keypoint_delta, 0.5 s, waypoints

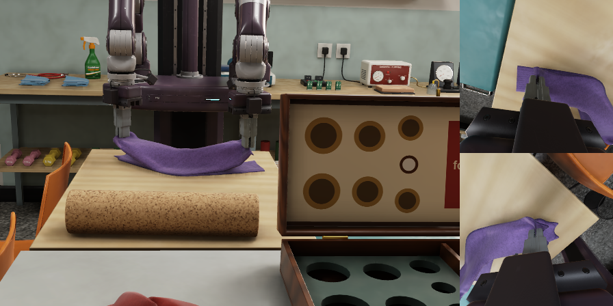R -264 332 1428, 0 100 -1, -78 1 63, 2. L 55 331 1357, 1 100 0, -96 1 -28, 4. Base. Camera 1211, 1 26 97, 100 -3 0

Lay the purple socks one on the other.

R506555539503499498496499504 L506554540500500502500500502 B500500500
